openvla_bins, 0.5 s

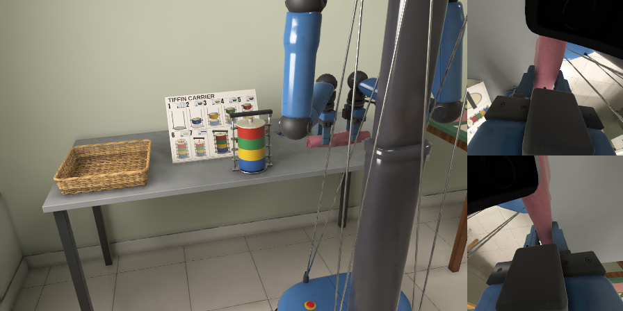R 479 -81 1506, 4 91 41, -19 -40 90, 28. L 354 -65 1483, 4 91 42, 20 40 -89, 42. Base. Camera 715, -4 -91 -42

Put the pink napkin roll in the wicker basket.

128 128 128 128 128 128 71 128 128 128 128 128 128 107 113 135 128
